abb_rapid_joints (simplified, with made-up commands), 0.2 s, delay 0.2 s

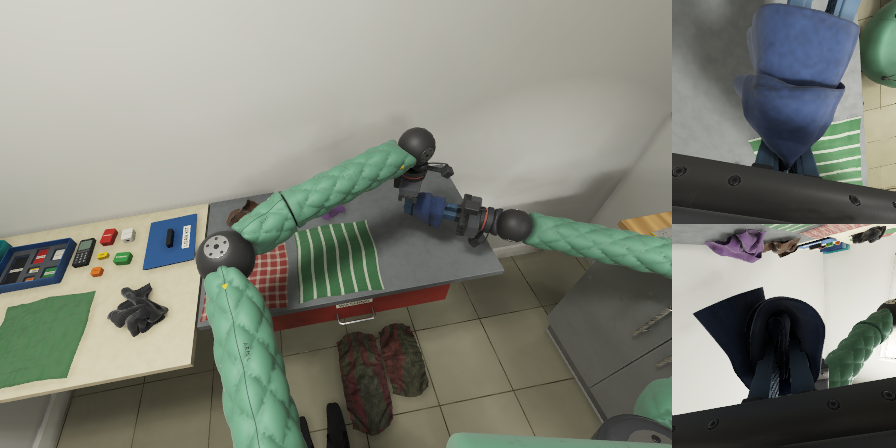R joints 79 77 -85 126 -135 -7 -145, 710 -242 941, 59 81 4, -81 59 -6, 13. L joints 99 9 -86 87 -82 96 -47, 747 -189 928, 0 0 -100, -81 59 0, 10. Torso joints 448. Base. Camera 145 148 1645, 64 -13 -75, -28 -96 -7
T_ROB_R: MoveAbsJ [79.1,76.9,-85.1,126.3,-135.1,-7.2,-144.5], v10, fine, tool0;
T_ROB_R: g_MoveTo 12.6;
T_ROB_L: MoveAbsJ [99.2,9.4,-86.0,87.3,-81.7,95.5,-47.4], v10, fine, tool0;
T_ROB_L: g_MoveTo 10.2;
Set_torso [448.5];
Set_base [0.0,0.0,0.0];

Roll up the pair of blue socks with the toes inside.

T_ROB_R: MoveAbsJ [82.0,79.3,-88.6,127.0,-138.0,-9.0,-141.4], v80, fine, tool0;
T_ROB_L: MoveAbsJ [99.2,9.4,-86.0,87.2,-81.7,95.5,-47.5], v10, fine, tool0;
T_ROB_L: g_MoveTo 6.1;
Set_base [0.1,-0.1,0.0];
